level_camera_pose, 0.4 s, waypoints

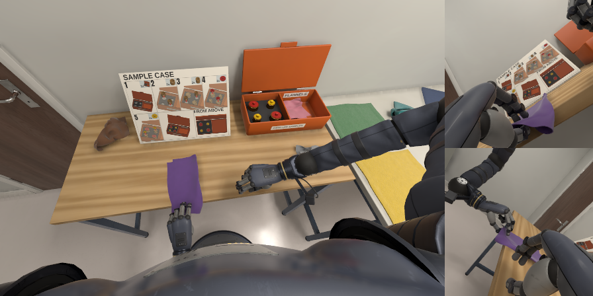R 85 602 201, -44 90 -5, -89 -44 -12, 28, tips 15 25 124, 24 68 125, 7 68 126, -10 40 66, -22 39 59. L -128 660 150, -11 57 81, 8 82 -57, 9, tips 15 -32 124, 24 -56 126, 6 -56 125, -10 -40 66, -22 -39 59. Base. Head -8 58. Camera 1525, 0 85 53, 100 0 0
R521650300456590495411456488028t500500500i500500500m500500500r500500500l500500500 L468665288489557581508582443009t500500500i500500500m500500500r500500500l500500500 B500500500 E500500

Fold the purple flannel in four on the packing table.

R521650300456590495411456488029 L468666287489557581508582443000t500492500i500508500m500508500l501500500
